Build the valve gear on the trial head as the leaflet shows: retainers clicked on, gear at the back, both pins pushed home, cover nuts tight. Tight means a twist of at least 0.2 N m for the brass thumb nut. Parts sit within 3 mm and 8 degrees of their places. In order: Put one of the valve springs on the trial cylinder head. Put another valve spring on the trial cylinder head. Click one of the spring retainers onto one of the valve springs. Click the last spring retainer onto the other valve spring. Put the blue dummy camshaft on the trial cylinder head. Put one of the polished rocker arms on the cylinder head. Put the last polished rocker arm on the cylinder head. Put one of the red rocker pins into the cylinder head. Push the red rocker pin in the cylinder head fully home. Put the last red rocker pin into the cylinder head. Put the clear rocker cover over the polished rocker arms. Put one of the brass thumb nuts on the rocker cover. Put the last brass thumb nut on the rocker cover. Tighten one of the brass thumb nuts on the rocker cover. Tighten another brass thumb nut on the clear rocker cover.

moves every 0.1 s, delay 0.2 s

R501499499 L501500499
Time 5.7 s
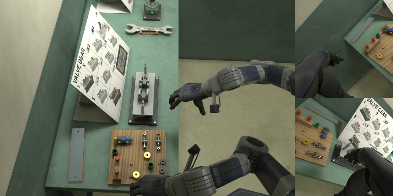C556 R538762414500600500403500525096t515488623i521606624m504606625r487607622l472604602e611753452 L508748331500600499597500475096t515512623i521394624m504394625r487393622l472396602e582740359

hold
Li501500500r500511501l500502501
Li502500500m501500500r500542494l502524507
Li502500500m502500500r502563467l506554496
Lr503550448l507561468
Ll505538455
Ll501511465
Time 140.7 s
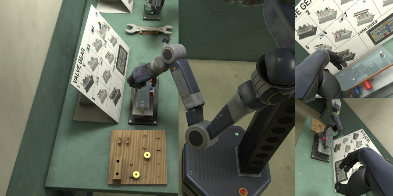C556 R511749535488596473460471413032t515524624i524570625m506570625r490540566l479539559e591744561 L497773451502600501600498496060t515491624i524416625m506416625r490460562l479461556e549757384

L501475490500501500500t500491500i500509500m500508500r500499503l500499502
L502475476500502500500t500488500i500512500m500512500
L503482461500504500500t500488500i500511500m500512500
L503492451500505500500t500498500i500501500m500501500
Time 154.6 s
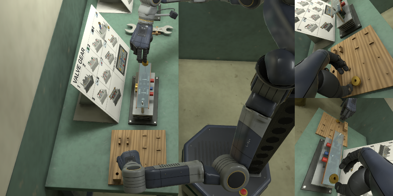C556 R498761476500600500470500404032t515524624i524570625m506570625r490540566l479539559e556739549 L490788364500600500521500402031t515476625i524430625m507430626r490460566l479461560e567749348

R501512500 L501515501
R502510500 L501510500
L501505500
R501501500
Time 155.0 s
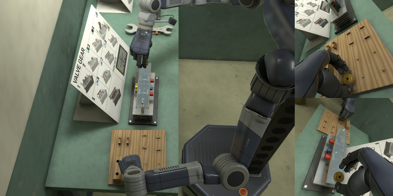C556 R497768476500600500470500404032t515524624i524570625m506570625r490540566l479539559e558741549 L491797365500600500521500402031t515476625i524430625m507430626r490460566l479461560e568751350

hold
hold
Lt500495500i500505500m500505500
Lt500494500m500506500
Lt500494500i500506500m500506500
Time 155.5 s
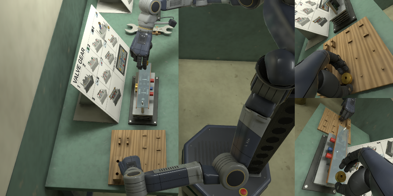C556 R497769476500600500470500404032t515524624i524570625m506570625r490540566l479539559e558741549 L491798365500600500521500402029t515475625i524431626m507431626r490460566l479461560e568751350

Lt500500499i500506500m500506500
Lt500498499i500501499m500501499
Lt501490497i499503498m499503498l500500499
Lt502482495i499505498m499504497r500500497l500500497
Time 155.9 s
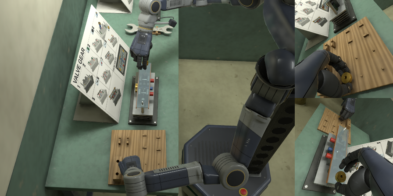C556 R497769476500600500470500404032t515524624i524570625m506570625r490540566l479539559e558741549 L491798365500600500521500402022t515474625i524436626m507437626r490460566l479461560e568751350

Lt502480494i499508498m499508497l501500497
Lt501483495i499509498r500500497
Li498510497r500500497l501499497
hold
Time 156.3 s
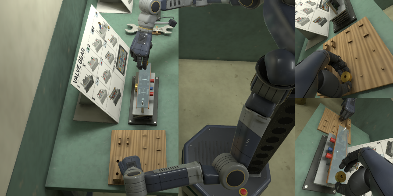C556 R497769476500600500470500404032t515524624i524570625m506570625r490540566l479539559e558741549 L491798365500600500521500402019t516470624i524435625m506436625r490460563l479461557e568751350

Lr500500497l500500498
Lr500500497l500500498
L501498500
L501492500
